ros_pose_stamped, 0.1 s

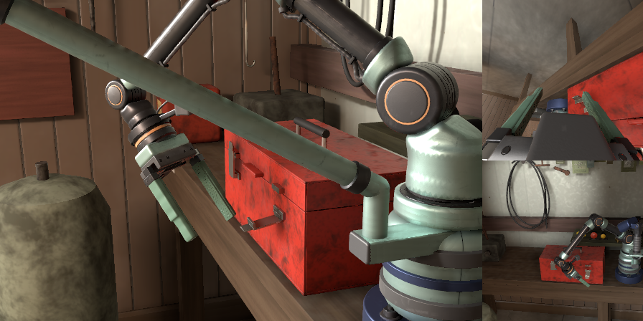R 262 212 780, -50 -40 -77, 58 -81 5, 80. Camera -556 419 1096, 92 -29 -26, -30 -95 -2
pose: {position: {x: 0.2619, y: 0.2123, z: 0.7804}, orientation: {x: 0.897, y: 0.281, z: -0.317, w: 0.126}}
gripper: {position: 0.0800}

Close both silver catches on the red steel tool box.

pose: {position: {x: 0.2587, y: 0.2111, z: 0.7746}, orientation: {x: 0.897, y: 0.283, z: -0.316, w: 0.126}}
